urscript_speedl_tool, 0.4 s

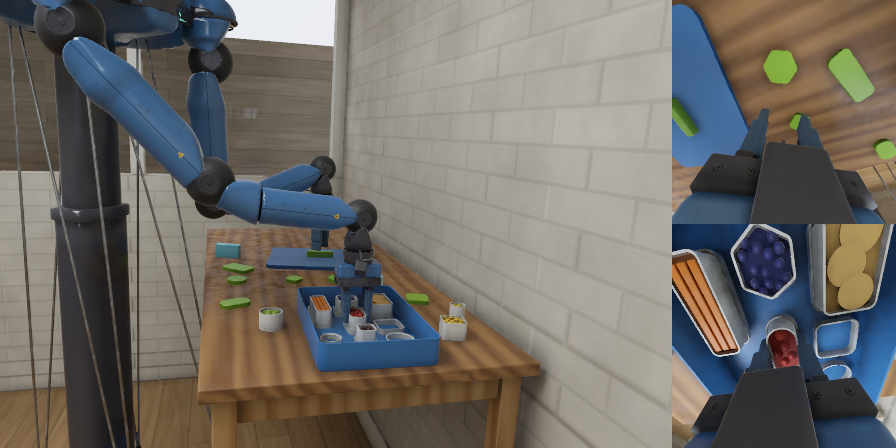R 60 399 1055, 0 100 0, 98 0 20, 36. L -34 326 1431, 0 100 0, -35 0 -94, 42. Base. Camera 434, 1 18 98, 100 -4 0

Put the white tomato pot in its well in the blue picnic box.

speedl(in_tool([-0.001, -0.001, 0.001, 0.00, 0.00, -0.02]), a=5) # right
rq_move(116) # right
speedl(in_tool([0.000, 0.000, 0.000, 0.00, 0.00, 0.00]), a=5) # left
rq_move(140) # left
set_base([0.000, 0.000, 0.000])
